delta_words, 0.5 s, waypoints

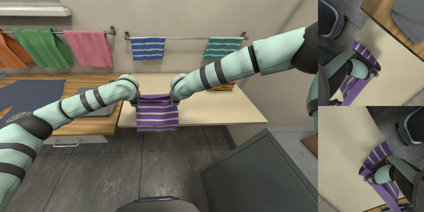R 77 393 430, -17 38 91, 7 92 -37, 0, tips 13 34 105, 18 44 106, 4 41 106. L -112 393 421, 8 38 92, 3 -92 38, 0, tips 12 -31 105, 19 -42 105, 7 -40 106. Base. Head -3 34. Camera 1271, 1 75 67, 100 -1 0

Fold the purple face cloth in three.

R left 2 down 28 away 36 tipnear 5 tipright 1t502523490i498485493m500492496 L left 2 down 27 away 36 tipnear 5 tipleft 1t502477491i497515493m498507496 B500500500
